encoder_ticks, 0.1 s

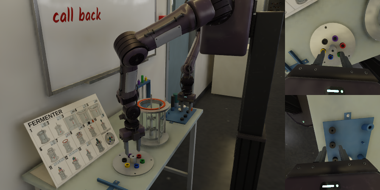R joints 57 57 -128 90 -24 -17 -148, 277 -348 59, 0 0 -100, 100 -7 0, 40. L joints 63 35 -123 79 -38 -14 -81, 387 223 69, 0 0 -100, -58 -81 0, 50. Torso joints 941. Base. Camera -51 1050 691, 39 -85 -34, -91 -41 -2
2695,2702,597,3069,1780,1854,362,40,2763,2444,645,2945,1618,1894,1127,50,941,0,0,2048

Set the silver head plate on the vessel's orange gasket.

2695,2702,597,3069,1780,1854,362,40,2730,2416,642,2889,1642,1906,1114,50,941,0,0,2048
